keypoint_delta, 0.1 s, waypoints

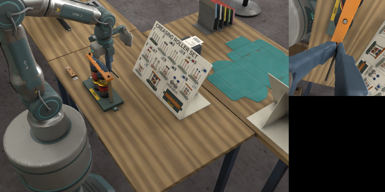R -161 880 1031, -1 100 0, 79 1 61, 4. Base. Camera 1111, 0 71 70, 100 0 0

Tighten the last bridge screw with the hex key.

R492497512507500498491499501 B500501500
